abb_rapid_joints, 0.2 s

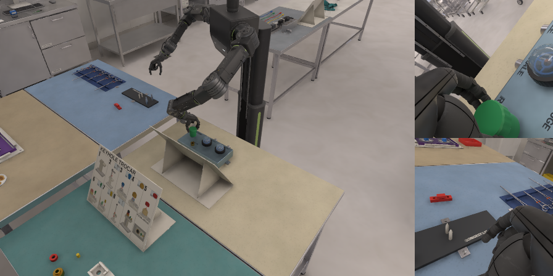R joints -2 80 -35 119 14 -34 109, 440 -331 221, 22 41 -88, 88 -47 0, 32, tips 13 8 104, 13 70 105, 5 37 62, -8 34 55, -18 33 50. L joints 65 34 -110 77 107 -75 -132, 377 185 103, 0 0 -100, 99 17 0, 40, tips 13 -11 105, 20 -65 105, 5 -64 105, -9 -36 47, -18 -35 43. Torso joints 922. Base. Camera 799 1450 1154, -29 -71 -64, -92 39 -2
T_ROB_R: MoveAbsJ [-1.9,79.7,-35.0,119.0,14.1,-34.2,108.7], vmax, fine, tool0;
T_ROB_R: g_MoveTo 32.4;
T_ROB_R: Set_thumb [13.1,8.5,104.3];
T_ROB_R: Set_index [12.6,70.0,105.4];
T_ROB_R: Set_middle [5.4,36.8,62.0];
T_ROB_R: Set_ring [-8.1,34.2,55.2];
T_ROB_R: Set_little [-18.3,32.6,49.7];
T_ROB_L: MoveAbsJ [65.1,33.5,-109.8,77.4,107.2,-75.5,-132.2], vmax, fine, tool0;
T_ROB_L: g_MoveTo 40.4;
T_ROB_L: Set_thumb [13.4,-11.4,104.5];
T_ROB_L: Set_index [19.7,-64.8,105.5];
T_ROB_L: Set_middle [4.8,-64.1,105.3];
T_ROB_L: Set_ring [-8.8,-36.0,47.3];
T_ROB_L: Set_little [-18.3,-34.8,43.2];
Set_torso [922.1];
Set_base [0.0,0.0,0.0];

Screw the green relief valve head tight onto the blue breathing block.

T_ROB_R: MoveAbsJ [-1.9,79.6,-35.0,119.0,14.1,-34.2,108.6], vmax, fine, tool0;
T_ROB_R: Set_thumb [13.1,8.1,104.4];
T_ROB_R: Set_index [12.6,70.6,105.4];
T_ROB_R: Set_middle [5.4,36.8,62.1];
T_ROB_R: Set_ring [-8.2,34.2,55.3];
T_ROB_R: Set_little [-18.1,32.9,49.2];
T_ROB_L: MoveAbsJ [66.4,33.0,-112.2,77.3,108.8,-74.2,-132.7], vmax, fine, tool0;
T_ROB_L: g_MoveTo 42.6;
T_ROB_L: Set_thumb [14.4,-10.4,104.5];
T_ROB_L: Set_index [19.7,-66.8,105.5];
T_ROB_L: Set_middle [4.8,-66.1,105.3];
T_ROB_L: Set_ring [-9.0,-35.4,46.7];
T_ROB_L: Set_little [-18.0,-34.8,43.2];
